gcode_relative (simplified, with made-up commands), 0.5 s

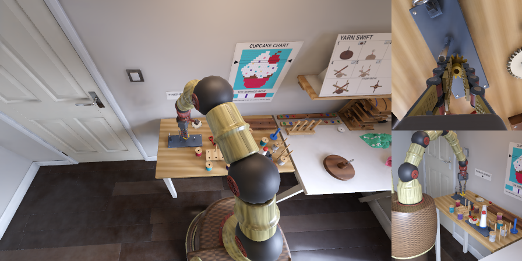R 637 180 97, 1 0 -100, 91 -42 1, 16. Base. Camera 51 187 977, 57 -7 -82, -12 -99 0

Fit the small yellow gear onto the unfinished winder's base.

G91 G1 X-0.5 Y1.1 Z-3.6 A0.2 B0.1 C0.4 S8.1
